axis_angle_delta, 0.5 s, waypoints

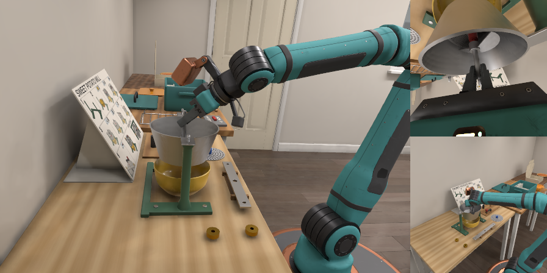R 546 -9 201, 63 -35 -69, 48 88 -1, 11. Camera 575 724 425, -11 -93 -34, -99 9 8

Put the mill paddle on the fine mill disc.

position: -0.1 -0.1 -1.2; rotation: -0.62 0.45 -0.64 0.2; gripper: 0.0
